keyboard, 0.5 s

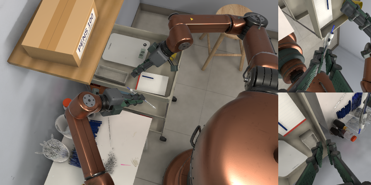R -41 1043 547, -67 73 -15, -32 -46 -83, 13. L -29 1016 407, 69 64 33, 49 -75 44, 7. Camera 1976, -3 92 39, 100 3 0

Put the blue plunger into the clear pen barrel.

R> d21 f39 w37 i16 q5 l11 L> x7
